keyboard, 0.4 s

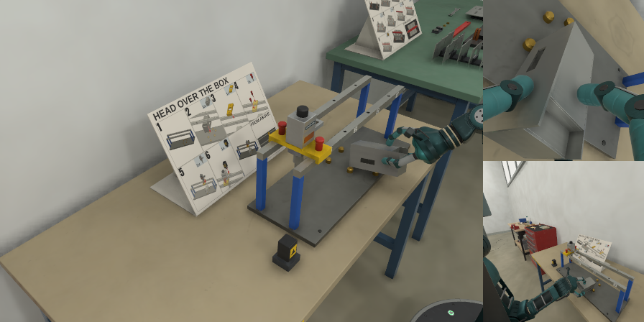R 429 698 994, -53 60 60, 59 -25 77, 52, tips 0 -39 154, 20 12 153, -36 21 156. Base. Camera 807, 0 59 81, 100 0 0

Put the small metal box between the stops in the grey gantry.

> a4 r1 s2 i8 q2 l4 x15
